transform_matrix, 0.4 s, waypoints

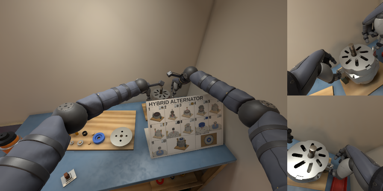R 755 -275 162, 1 13 -99, 100 -9 -1, 20, tips 15 22 124, 15 71 125, 6 43 74, -10 41 66, -22 39 59. L 738 -106 161, 18 -23 -96, -98 5 -20, 20, tips 15 -22 125, 15 -71 125, 6 -43 74, -10 -40 66, -22 -39 60. Base. Camera 137 -9 618, 79 -8 -60, -10 -99 0
right matrix: 0.095 0.995 0.006 0.755 0.987 -0.095 0.130 -0.275 0.130 -0.006 -0.991 0.162; gripper: 0.020; thumb: 0.015 0.022 0.124; index: 0.015 0.071 0.125; middle: 0.006 0.043 0.074; ring: -0.010 0.041 0.066; little: -0.022 0.039 0.059
left matrix: -0.092 -0.979 0.183 0.738 -0.973 0.049 -0.226 -0.106 0.212 -0.199 -0.957 0.161; gripper: 0.020; thumb: 0.015 -0.022 0.125; index: 0.015 -0.071 0.125; middle: 0.006 -0.043 0.074; ring: -0.010 -0.040 0.066; little: -0.022 -0.039 0.060
base: 0.000 0.000 0.000

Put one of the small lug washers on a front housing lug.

right matrix: 0.093 0.995 0.022 0.756 0.987 -0.095 0.130 -0.264 0.131 0.009 -0.991 0.248; gripper: 0.021; middle: 0.006 0.043 0.075; little: -0.021 0.039 0.059
left matrix: -0.092 -0.979 0.181 0.732 -0.973 0.050 -0.225 -0.095 0.211 -0.197 -0.957 0.228; gripper: 0.021; thumb: 0.015 -0.022 0.124; index: 0.015 -0.071 0.126; middle: 0.006 -0.044 0.074; little: -0.021 -0.039 0.060
